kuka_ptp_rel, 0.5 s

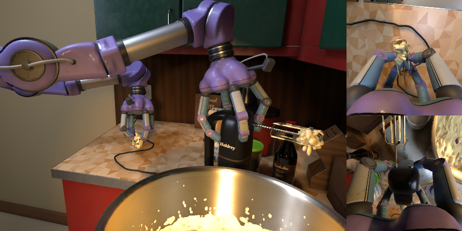R joints 81 13 27 31 -117 -127, 832 -486 230, 18 -22 -96, -86 44 -26, 79, tips 0 -46 178, 47 1 178, 0 53 179, -49 0 178. L joints 64 -20 34 56 -125 73, 713 -74 70, -14 -33 -94, -97 -13 19, 9, tips 0 16 173, 14 -5 172, 2 -13 172, -8 1 168. Camera 417 -916 433, 45 85 -28, 88 -47 1

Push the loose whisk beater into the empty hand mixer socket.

R: PTP_REL {A1 -7.02, A2 -3.45, A3 15.39, A4 7.62, A5 -13.52, A6 23.67}
R: GRIP(64.2)
L: PTP_REL {A1 -6.98, A2 2.60, A3 12.29, A4 6.10, A5 3.88, A6 -19.71}
L: GRIP(0.0)
L: SET_thumb({thumb_x 0.5, thumb_y 1.0, thumb_z 0.9})
L: SET_index({index_x 0.1, index_y 0.9, index_z 0.1})
L: SET_ring({ring_x 1.1, ring_y -0.3, ring_z -2.0})
